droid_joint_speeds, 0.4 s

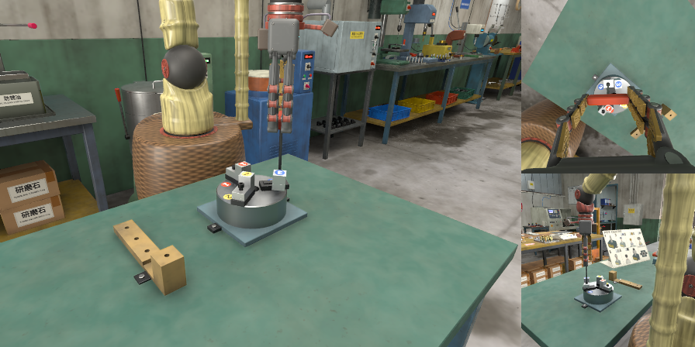R joints -18 -9 31 100 0 58 132, 476 145 217, 1 0 -100, 91 -41 0, 79. Torso joints 154. Camera 1087 -90 388, -87 28 -41, 30 96 2

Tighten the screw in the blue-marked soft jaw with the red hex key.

[0.00, 0.00, -0.01, 0.00, 0.00, 0.02, 1.30, 0.48, 0.000]
